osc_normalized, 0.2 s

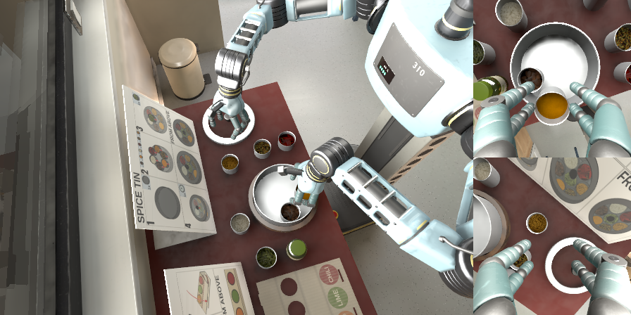R 552 -123 146, 20 14 -97, 56 -83 0, 61, tips 19 -38 131, 19 38 131, -19 39 131, -19 -38 131. L 426 129 116, 17 -8 -98, -43 -90 0, 51, tips 19 33 131, 19 -33 131, -19 -35 131, -19 35 131. Base. Camera 632 345 910, -8 -42 -90, -94 33 -7

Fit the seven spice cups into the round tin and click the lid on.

[0.000, 0.000, 0.000, 0.000, 0.000, 0.000, -0.09, 0.000, 0.000, 0.000, 0.000, 0.000, 0.000, 0.000, 0.000, 0.000, 0.000, 0.000, 0.000, 0.001, -0.010, -0.053, 0.000, 0.000, 0.000, 0.03, 0.000, 0.000, 0.000, 0.000, -0.011, 0.003, 0.000, -0.006, 0.000, 0.000, 0.006, -0.001, 0.000, 0.000, 0.000]
